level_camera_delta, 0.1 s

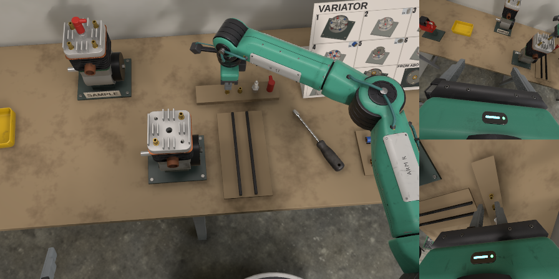R 47 1022 586, 0 100 -1, 1 1 100, 26. L -353 750 55, -16 64 76, 98 1 20, 110. Base. Camera 1113, -1 93 37, 100 1 0

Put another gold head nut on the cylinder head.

R503515504500500500500 L500500500 B500500500
